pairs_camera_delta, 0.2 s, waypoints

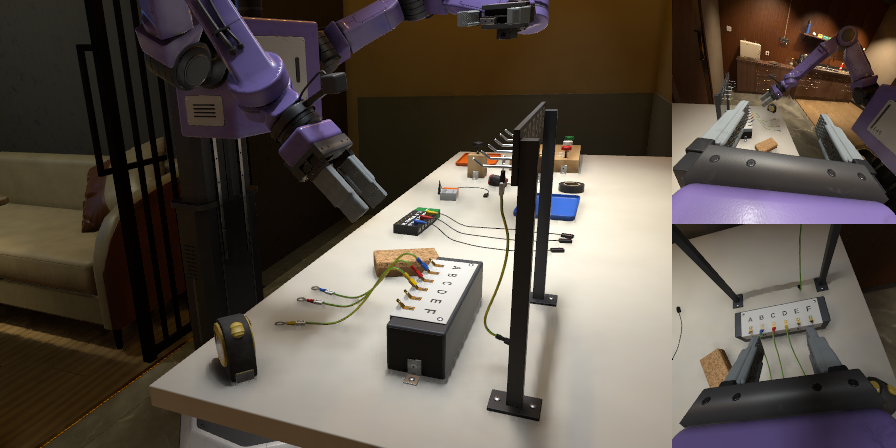R 39 -29 713, 66 74 -7, -41 28 -86, 60. L 293 -402 1054, -65 31 -69, -75 -18 63, 94. Camera 354, -4 -96 -29

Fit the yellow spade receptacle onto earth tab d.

done
